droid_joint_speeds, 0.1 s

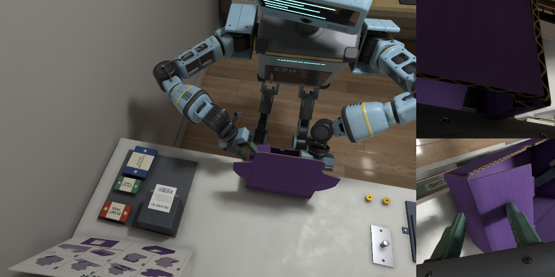R joints 108 51 -76 109 -79 62 -126, 509 -125 902, 8 61 -79, -2 79 61, 53. L joints 142 22 -127 115 -124 61 -71, 550 103 842, 58 2 -81, -4 100 -1, 9. Torso joints 349. Base. Camera 1036 -83 1812, -52 -20 -83, -24 97 -7

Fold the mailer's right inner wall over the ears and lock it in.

[0.25, -0.34, -0.21, -0.07, -0.34, 0.44, 0.40, 0.51, 0.00, 0.01, 0.00, 0.01, 0.00, 0.00, 0.00, 1.00, 0.000, 0.000, 0.000, 0.00]
